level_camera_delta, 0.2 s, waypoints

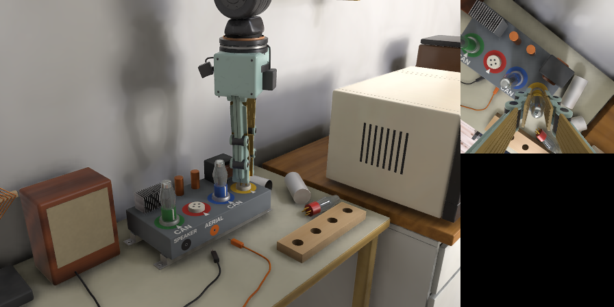R 23 363 812, 0 100 0, 29 0 96, 25. Base. Camera 469, 0 38 93, 100 1 0

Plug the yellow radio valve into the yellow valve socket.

R500506500500500500493 B500500500
